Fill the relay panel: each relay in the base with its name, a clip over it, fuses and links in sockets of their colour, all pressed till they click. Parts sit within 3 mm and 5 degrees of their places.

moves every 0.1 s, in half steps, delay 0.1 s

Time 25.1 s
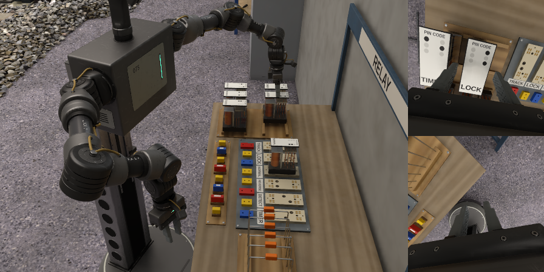C537 R474747458512599490437500423030e433649423 L592764698510599499490500401071e531665700

L498554500
L498568500
L502560498
L500538500
hold
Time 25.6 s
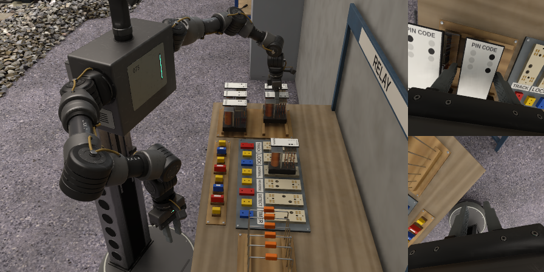C537 R474747458512599490437500423030e433649423 L591775698510600499490500401071e534670697

hold
hold
hold
hold
hold
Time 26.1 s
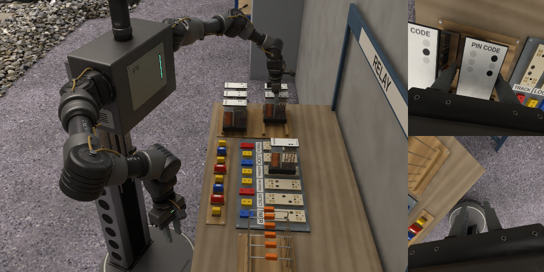C537 R474747458512599490437500423030e433649423 L591777698510599500490501401071e534671696

L502500498
hold
hold
hold
L500500500500500500474
hold
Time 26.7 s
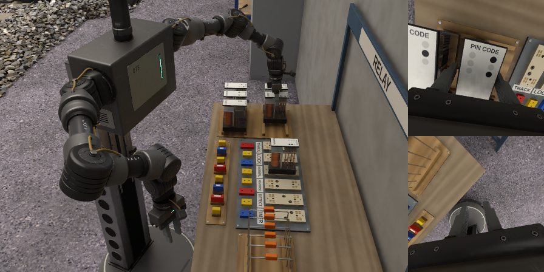C537 R474747458512599490437500423030e433649423 L592777698510599499490500401071e534671696

hold
hold
L500494500
L500474500
L499448494
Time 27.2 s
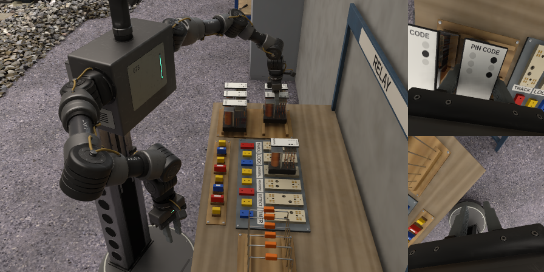C537 R474747458512599490437500423030e433649423 L592777698510599499490500401056e534671696

L498430473
L494430443
L489442410
L490460389e510482494
L491482377498500500500
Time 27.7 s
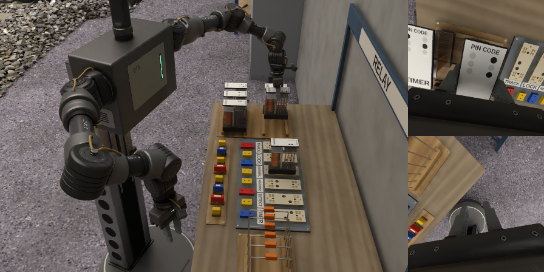C537 R474747458512599490437500423030e433649423 L591765689510600500490501400056e532665700

L491492375
L489494377
L488494379
L489492377
L487492374
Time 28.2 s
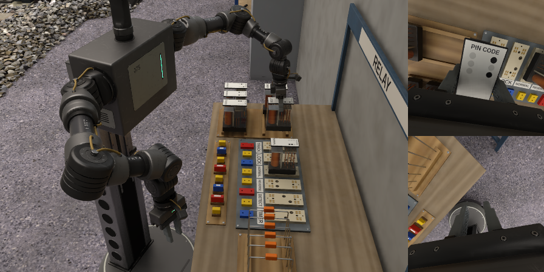C537 R474747458512599490437500423030e433649423 L590764659510599500490501400056e539666692

L487494374
L490498379e544512430
L490506389e540514429
L491516404e534520432
L492528437e522524448
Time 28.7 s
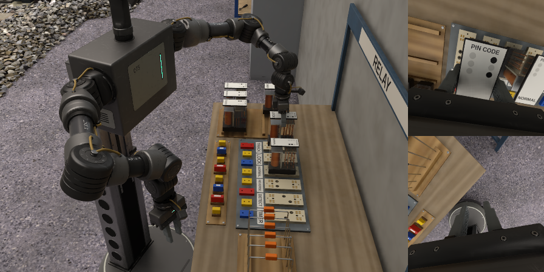C537 R474747458512599490437500423030e433649423 L588765630510599499490500400056e550670676

L495532466e512522466
L495520493e503512488
Le501504496
L498494502
hold
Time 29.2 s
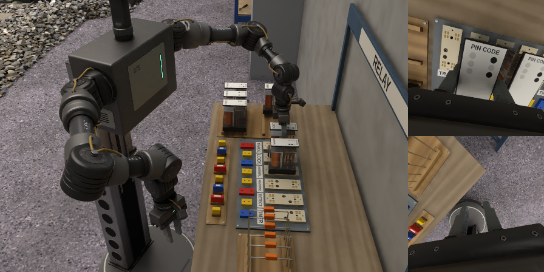C537 R474747458512599490437500423030e433649423 L587772621510600499490500400056e553675669

hold
hold
hold
L496490499
hold
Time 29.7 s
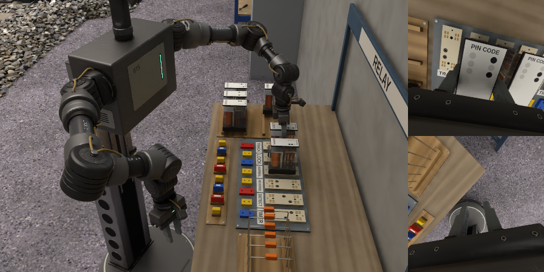C537 R474747458512599490437500423030e433649423 L587772621510600499490500400056e553675669

hold
hold
L500504500
L502516500
L500526500
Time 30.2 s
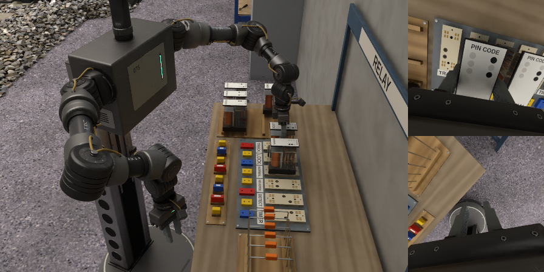C537 R474747458512599490437500423030e433649423 L587772621510599499490500400056e553675668

L498528500
L498532500
L498532500
L498538502
L500540502
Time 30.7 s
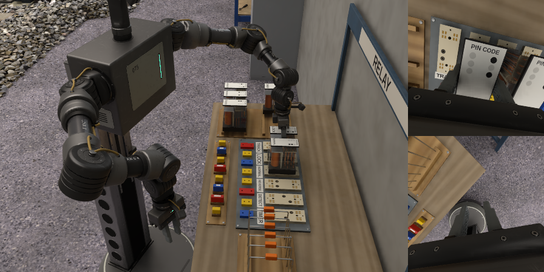C537 R473747458512599490437500423030e433649423 L587777621511599500490501400056e553678666

L498526502
L498512502
L498502502
L498492502
hold
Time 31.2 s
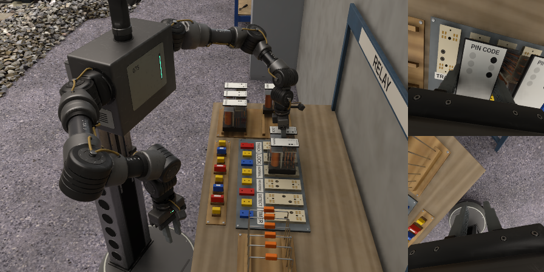C537 R473747458512599490437500423030e433649423 L587777621511599499491500400056e553678667

L498490500
hold
hold
L498496500500500502515
hold
hold
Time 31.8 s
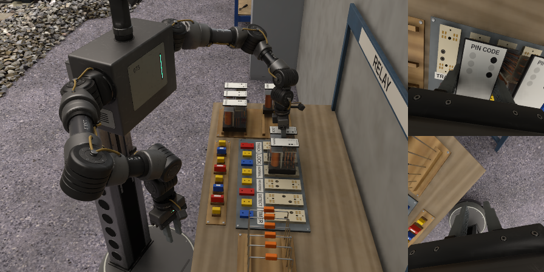C537 R474747458512599490437500423030e433649423 L587777621511599499491500400056e553678667

hold
hold
hold
L498498502
hold
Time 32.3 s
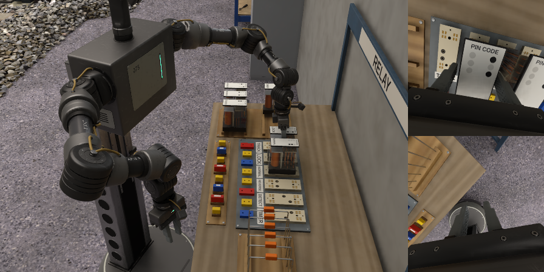C537 R474747458512599490437500423030e433649423 L587776621511599499491500400071e553678667

R500500500 L500498502
L500478500
L500454500
L498434502
L492432507e500460520
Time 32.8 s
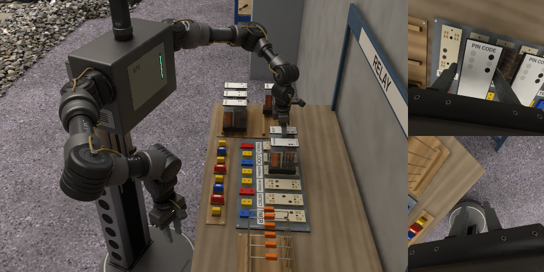C537 R474747458512599490437500423030e433649423 L587771621510599499491500400071e553676668

L477454530
L457478554
L439496579
L433498588
L428500593
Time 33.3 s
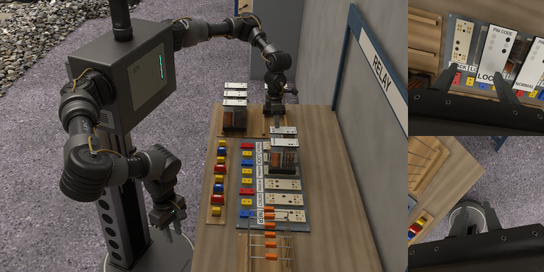C537 R474747458512599490437500423030e433649423 L578763632510599499491500400071e548669680

L429498589
L429500589
L429500589
L429500589
L429500591
